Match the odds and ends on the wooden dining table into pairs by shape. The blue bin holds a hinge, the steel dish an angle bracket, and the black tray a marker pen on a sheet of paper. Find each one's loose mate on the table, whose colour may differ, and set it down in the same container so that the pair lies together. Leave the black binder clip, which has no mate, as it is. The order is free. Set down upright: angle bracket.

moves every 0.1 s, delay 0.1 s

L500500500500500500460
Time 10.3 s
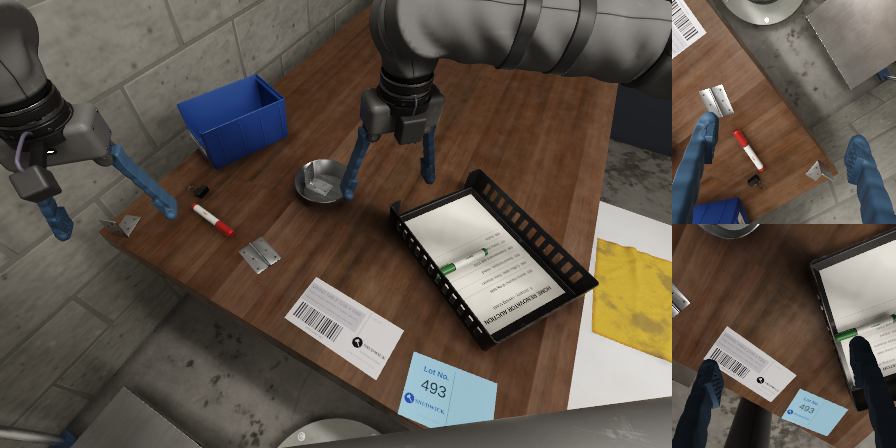C554 R520607349500600500597500524124e600545325 L423599325500600500403500476124e357550277

L497502502500500500460
L493506506500499500460
L484514513500494500500
L476521520501487500460
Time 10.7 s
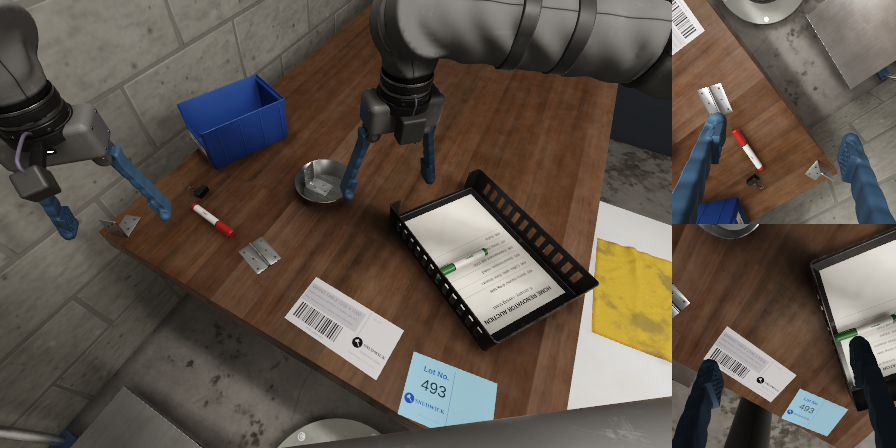C554 R520607349500600500597500524124e600545325 L422600326500600500403500475098e357551277

L468527527502480501460
L463531531502474501460
L460533533502471501469
L459535533503469502500
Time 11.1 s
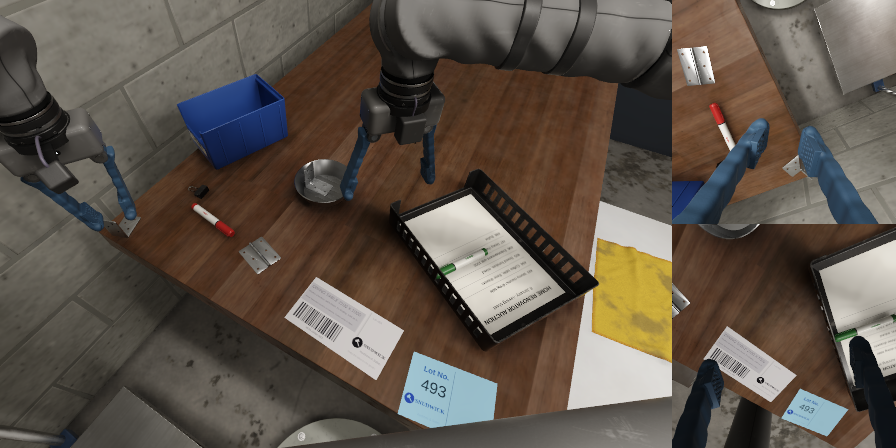C554 R520607349500600500597500524124e600545325 L409611337500600501414500449024e355556274

L459535533503469502500
L459535534503468502500
L459534534503468502500
L459534534502468503500
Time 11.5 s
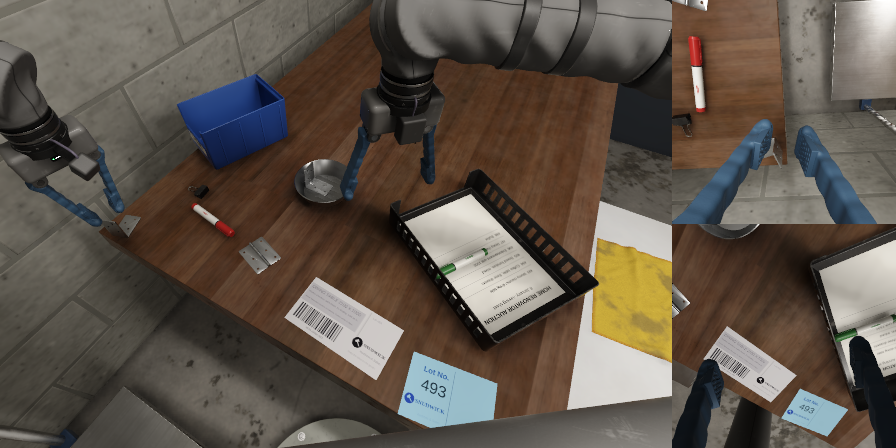C554 R520607349500600500597500524124e600545325 L397622347497600502435500424024e356560274

L459535534502469503500
L460536533502469503500
L464536529502472503500
L470536524502477503500
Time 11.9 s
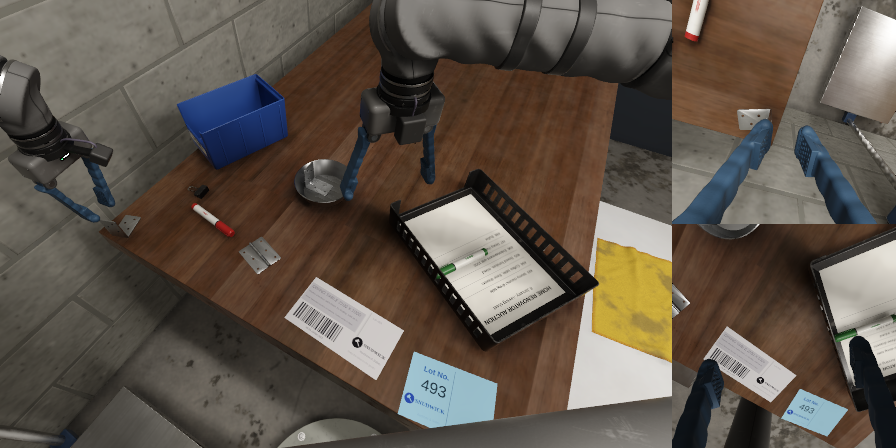C554 R520607349500600500597500524124e600545325 L383634358494600501467499406024e359565278

L479531518502484502500
L488524511
L495515505
L498508502501499501500
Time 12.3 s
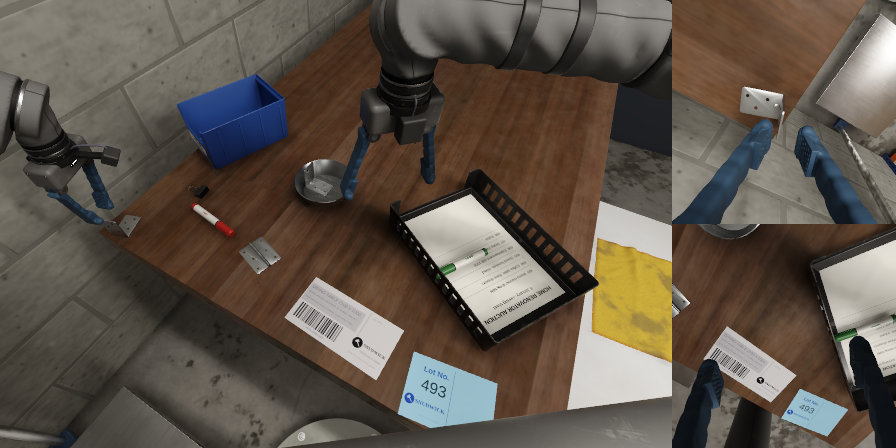C554 R520607349500600500597500524124e600545325 L376644364492600501485499401024e363571282

hold
hold
hold
L501501500
L500508501
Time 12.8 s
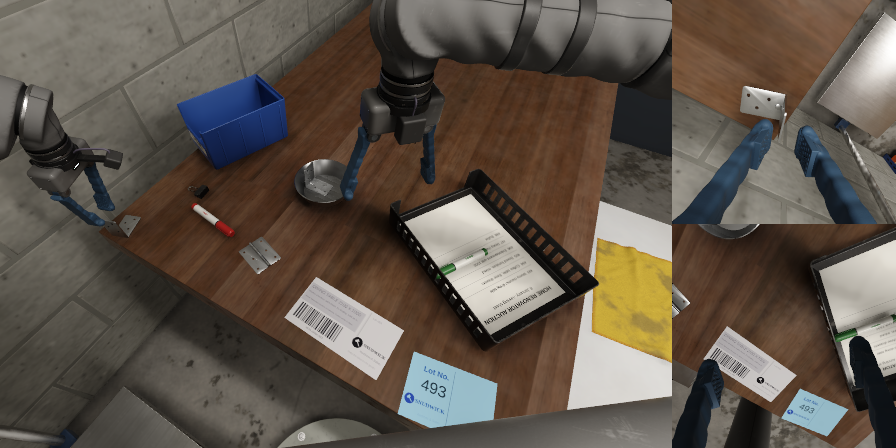C554 R520607349500600500597500524124e600545325 L376645364491600501485500401024e363572282

L500516501500501500500e504511501
L500524502
L500527502500502500500
L499525501
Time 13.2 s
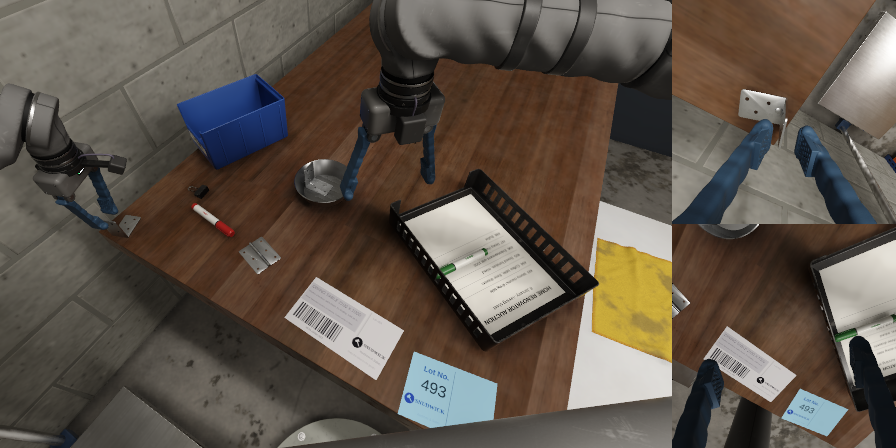C554 R520607349500600500597500524124e600545325 L376651365491600501484500401024e365575283

L499518501
L499511500
L500504500
hold
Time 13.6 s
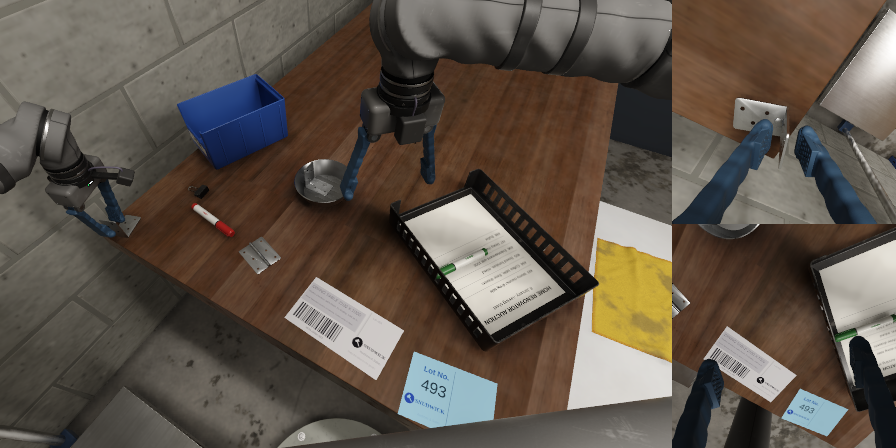C554 R520607349500600500597500524124e600545325 L376657365491600501483500401024e366578283

L500500500500500500476
hold
hold
hold
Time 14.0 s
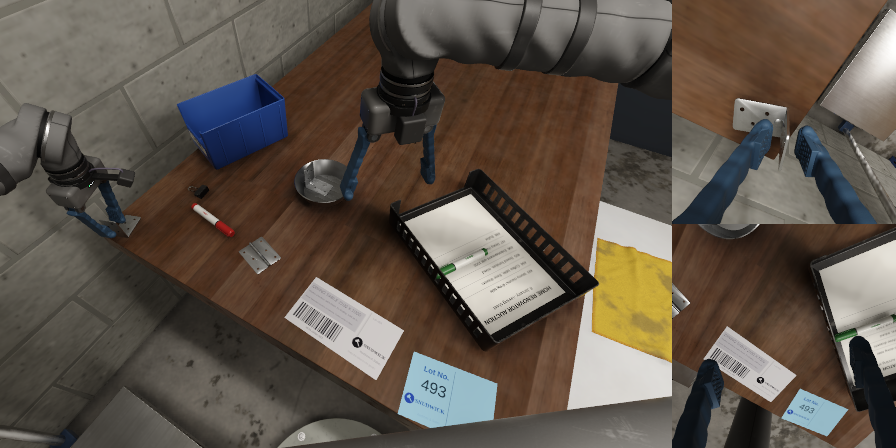C554 R520607349500600500597500524124e600545325 L376657365491600501483500401021e366578283

hold
hold
L500499500
L500495500
L500488500
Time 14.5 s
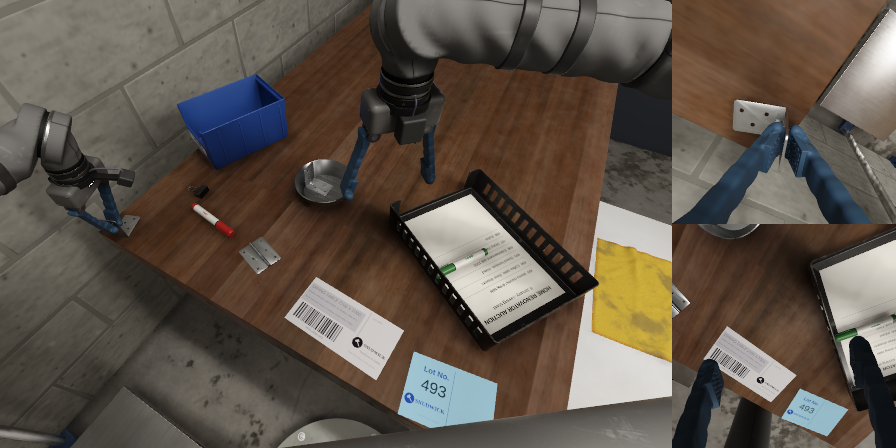C554 R520607349500600500597500524124e600545325 L376657365491600501483500401001e365578283

L500479500
L500473500
L500474500
L500479499
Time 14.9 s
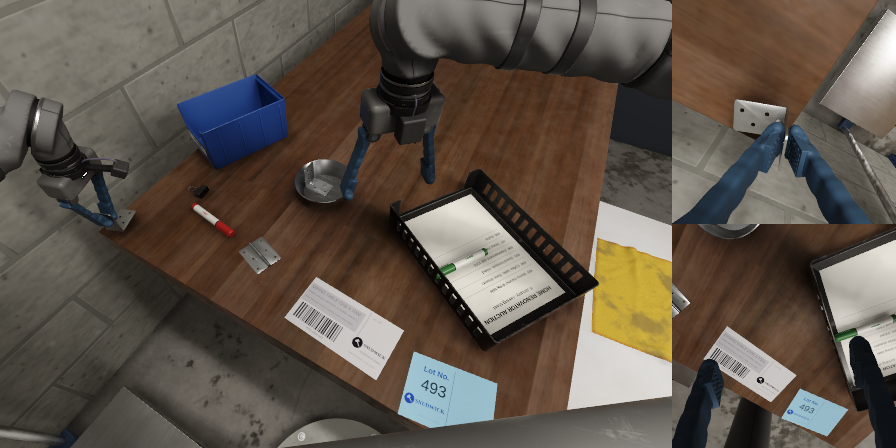C554 R520607349500600500597500524124e600545325 L376650365491600502483500401001e364575283

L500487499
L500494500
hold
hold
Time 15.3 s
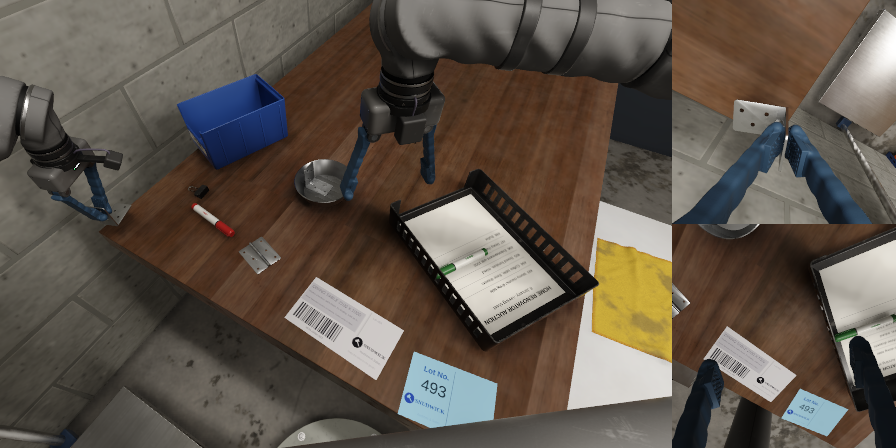C554 R520607349500600500597500524124e600545325 L376646365491600501483500401001e363572283

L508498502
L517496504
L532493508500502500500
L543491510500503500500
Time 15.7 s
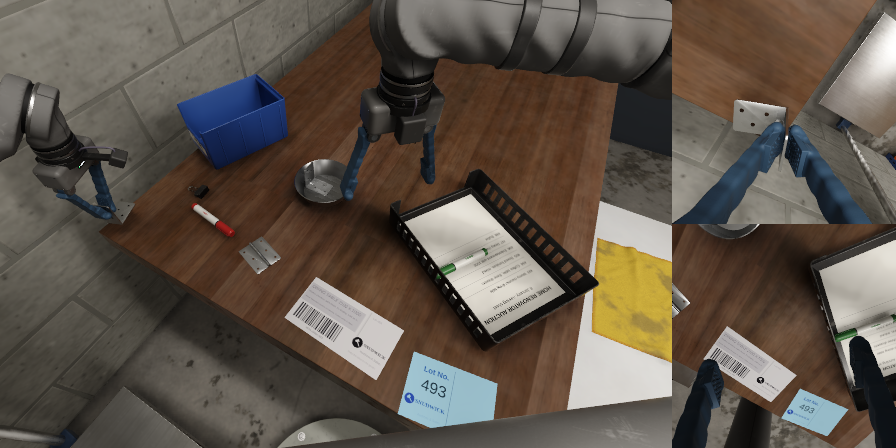C554 R520607349500600500597500524124e600545325 L381645366491600501483500401001e365572285

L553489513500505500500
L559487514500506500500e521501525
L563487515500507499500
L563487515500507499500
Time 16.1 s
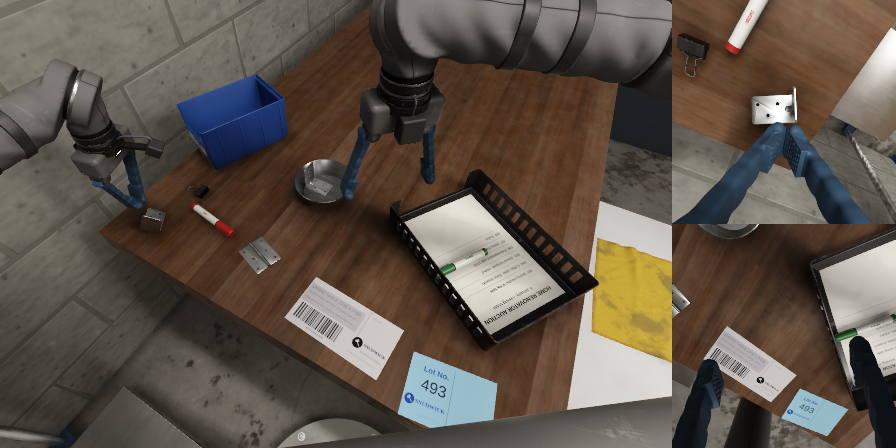C554 R520607349500600500597500524124e600545325 L397641370491600502478500403000e369571291

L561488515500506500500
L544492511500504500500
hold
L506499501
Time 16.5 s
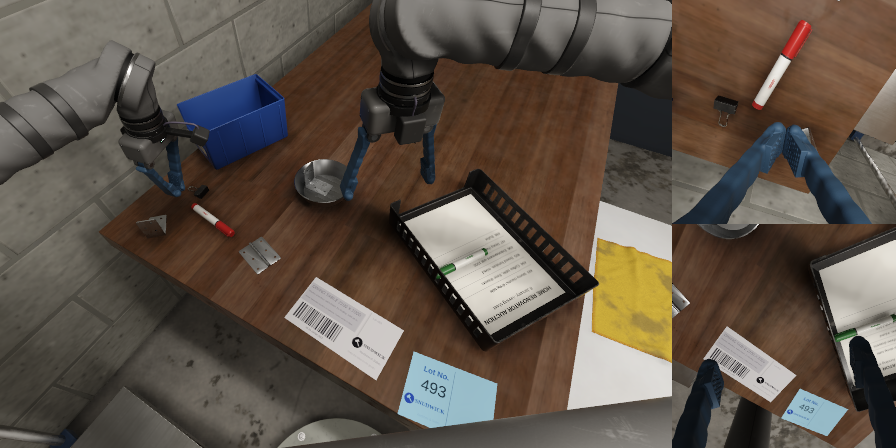C554 R520607349500600500597500524124e599545325 L416638374491600503471500404000e378571300

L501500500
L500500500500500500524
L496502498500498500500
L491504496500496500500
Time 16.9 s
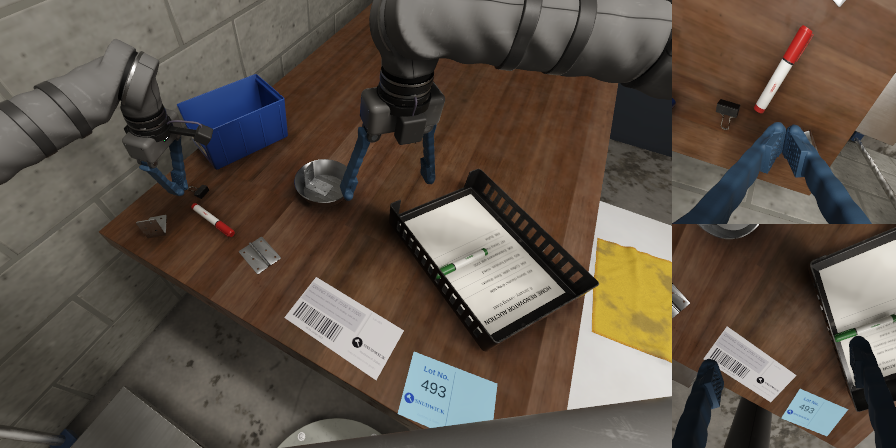C554 R520607349500600500597500524124e600545325 L416638374492600502472500404000e379571301

L485507492500491500500
L481509490500486500500
L477511489500481500500
L476512488500478500500
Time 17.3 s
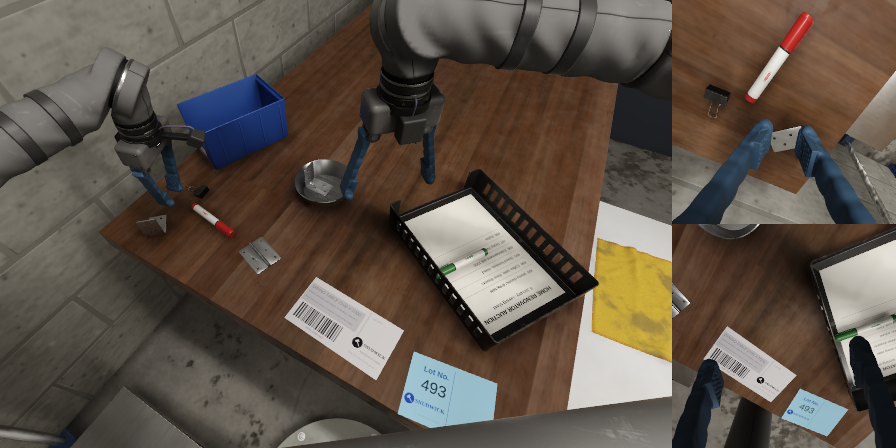C554 R520607349500600500597500524124e600545325 L411640372491600502483500402024e377572298

L475515488500477500500
L476516488500477500500
L478518488500478500500
L480519490500479500500
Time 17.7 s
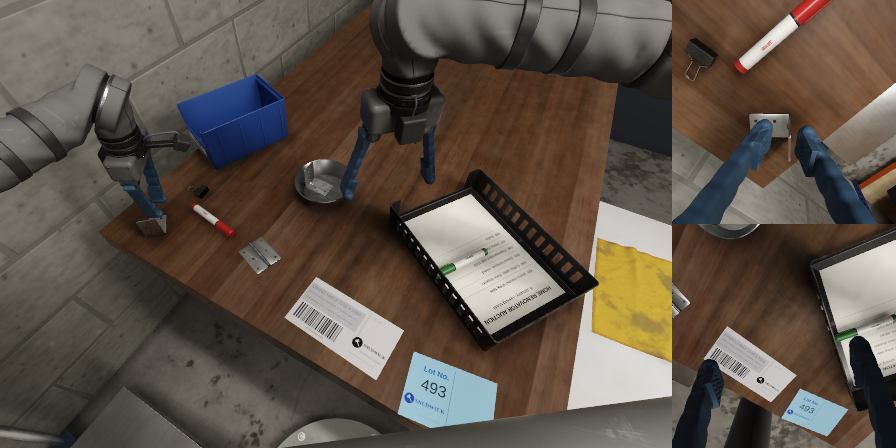C554 R520607349500600500597500524124e600545325 L403645368491600499510500400024e373575294

L484523491500485500500
L486526493500491500500e496508492
L490525495
L494520498
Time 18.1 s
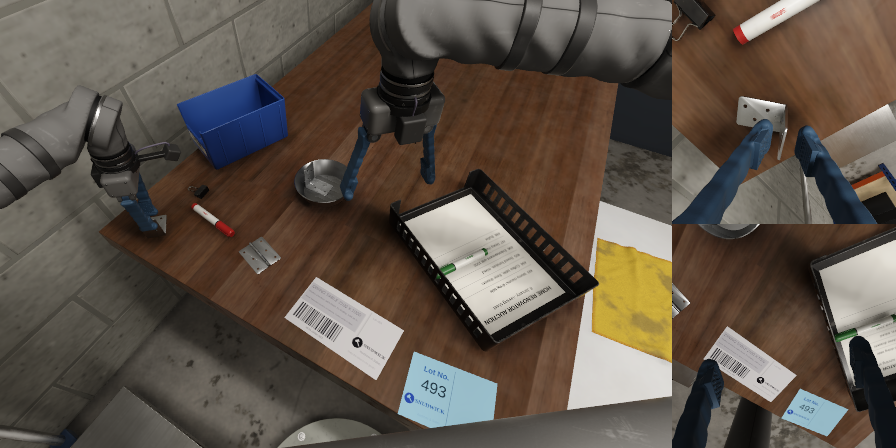C554 R520607349500600500597500524124e600545325 L397654365492600497527500404024e371579290

L498513499
hold
L500502500
L500501500500500500476
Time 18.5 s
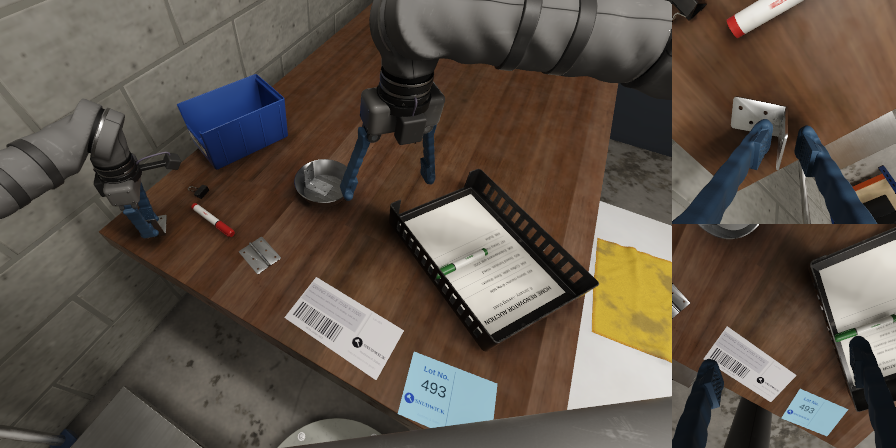C554 R520607349500600500597500524124e600545325 L396657364492600497527500404024e371580289

hold
L500500500
hold
hold
hold
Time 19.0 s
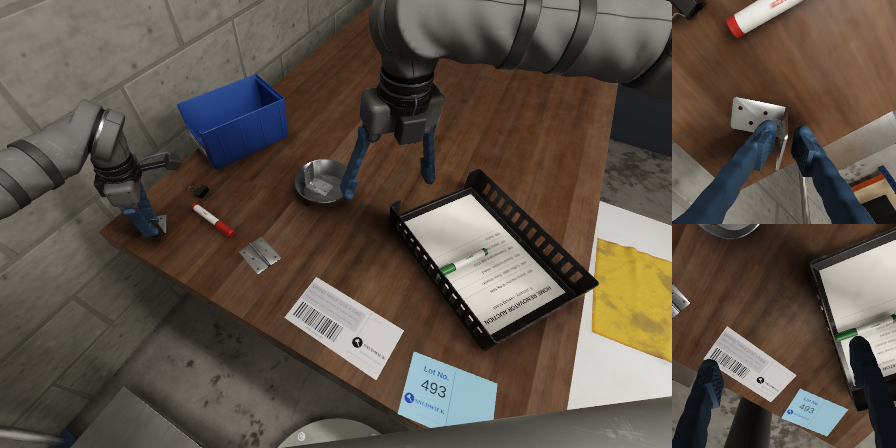C554 R520607349500600500597500524124e600545325 L396657364492600497527500404002e371580289

hold
L500496500
L500490500
L500482500
